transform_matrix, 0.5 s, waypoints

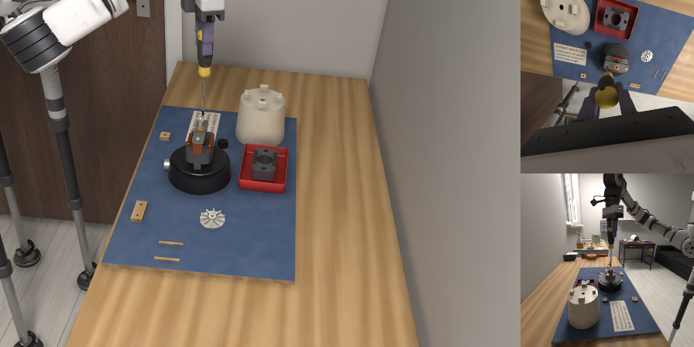R 643 49 330, 0 0 -100, 70 -71 0, 32. Base. Camera 1122 -900 827, -26 75 -61, 92 38 8
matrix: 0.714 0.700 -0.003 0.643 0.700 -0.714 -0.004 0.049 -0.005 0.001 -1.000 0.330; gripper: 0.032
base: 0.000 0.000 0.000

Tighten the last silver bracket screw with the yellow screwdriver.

matrix: 0.840 0.543 -0.004 0.643 0.543 -0.840 -0.004 0.050 -0.006 0.001 -1.000 0.314; gripper: 0.022
